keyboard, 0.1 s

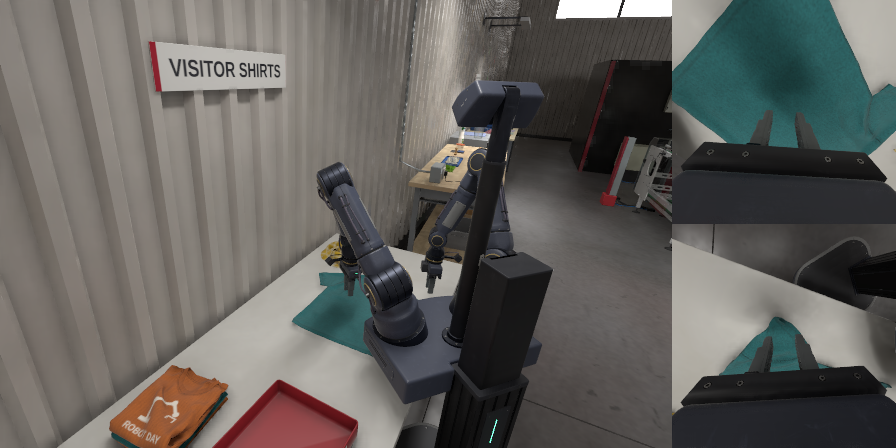R 405 780 1230, 0 100 0, -7 0 -100, 32. L 81 781 1194, 0 100 1, -32 -1 95, 32. Base. Camera 889, 2 39 92, 100 -4 0

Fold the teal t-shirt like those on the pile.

R> d1 s2 e2 L> a1 s4
